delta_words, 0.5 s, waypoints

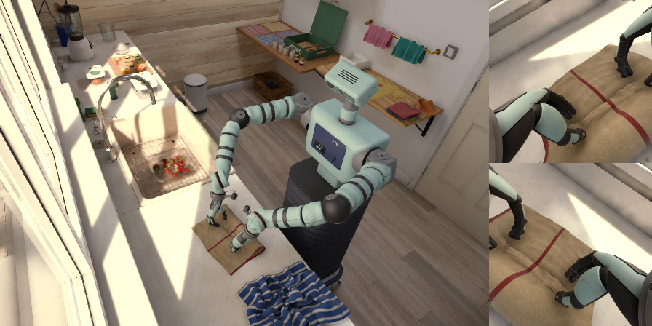R -38 1130 866, 42 91 0, -74 35 -57, 27, tips 13 20 104, 17 59 105, 4 59 106. L 45 1129 757, 10 91 41, 74 -34 57, 28, tips 13 -19 105, 18 -59 105, 4 -60 105. Base. Camera 2063, 4 67 74, 100 -6 0

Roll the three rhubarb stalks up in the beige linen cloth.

R left 14 up 25 near 9 tipnear 2 ccw 2 tipleft 6t500500500i500500500m500500500 L left 11 up 26 near 12 tipnear 6 tipleft 3 open 1t500500500i500499500m500500500 B500500500
